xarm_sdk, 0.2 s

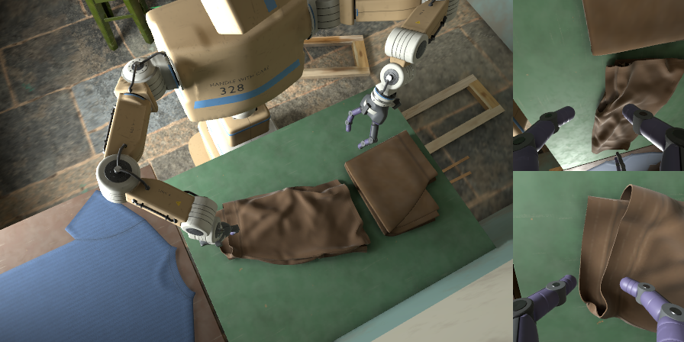R 448 -267 61, 0 12 -99, 7 99 12, 48, tips 0 -33 146, 0 32 147. L 372 221 199, 17 -34 -92, 98 -5 20, 53, tips 0 35 146, 0 -34 147. Base. Camera 635 -255 1159, -29 15 -94, 44 90 1
right.set_servo_cartesian([448.5, -267.4, 61.4, 173.1, -0.5, 176.2])
right.set_gripper_position(324)
right.move_thumb(0.0, -32.6, 146.0)
right.move_index(0.0, 32.0, 146.7)
left.set_servo_cartesian([372.3, 220.9, 199.2, 167.6, 18.9, 83.2])
left.set_gripper_position(356)
left.move_thumb(0.0, 35.0, 145.8)
left.move_index(0.0, -34.4, 146.6)
base.move(0.0, 0.0, 0.0)

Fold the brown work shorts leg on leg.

right.set_servo_cartesian([448.5, -267.7, 58.7, 173.1, -0.6, 176.0])
right.set_gripper_position(329)
right.move_thumb(0.0, -33.6, 146.0)
right.move_index(0.0, 33.1, 146.7)
left.set_servo_cartesian([372.3, 221.0, 199.3, 167.7, 18.9, 83.2])
left.set_gripper_position(357)
left.move_thumb(0.0, 35.2, 145.8)
left.move_index(0.0, -34.5, 146.6)
base.move(0.1, 0.0, 0.0)
